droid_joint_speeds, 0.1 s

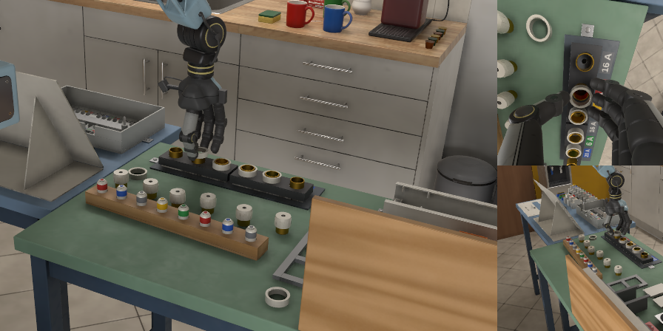R joints -15 73 -17 73 27 38 -22, 853 62 70, 1 0 -100, 99 16 1, 39, tips 0 -31 175, 30 26 177, 0 32 178, -30 26 177. Torso joints 784. Camera -410 -792 742, 79 45 -43, 51 -86 5

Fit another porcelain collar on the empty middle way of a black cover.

[0.01, 0.03, 0.01, -0.02, 0.00, -0.02, 0.00, 0.84, 0.000, 0.000, 0.000, 0.000, 0.000, 0.000, 0.000, 0.000, 0.000, 0.000, 0.000, 0.000, 0.000]
